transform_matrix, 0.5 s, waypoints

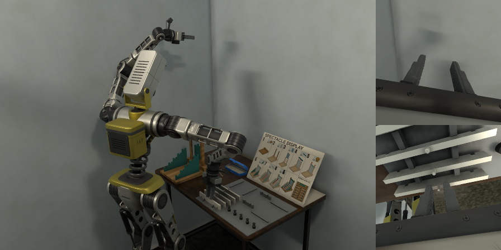R 184 -313 52, -16 7 -98, -39 -92 0, 20. L 539 -8 848, 90 -39 -17, -39 -92 0, 48. Base. Camera -1162 -1115 1018, 78 53 -33, 55 -84 -6
right matrix: 0.908 -0.388 -0.161 0.184 -0.381 -0.922 0.070 -0.313 -0.176 -0.002 -0.984 0.052; gripper: 0.020
left matrix: 0.159 -0.395 0.905 0.539 -0.068 -0.919 -0.389 -0.008 0.985 0.001 -0.173 0.848; gripper: 0.048
base: 0.000 0.000 0.000

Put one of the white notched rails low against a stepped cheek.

right matrix: 0.907 -0.388 -0.161 0.183 -0.382 -0.922 0.069 -0.313 -0.175 -0.002 -0.985 0.051; gripper: 0.000
left matrix: 0.159 -0.395 0.905 0.538 -0.068 -0.919 -0.389 -0.008 0.985 0.000 -0.173 0.848
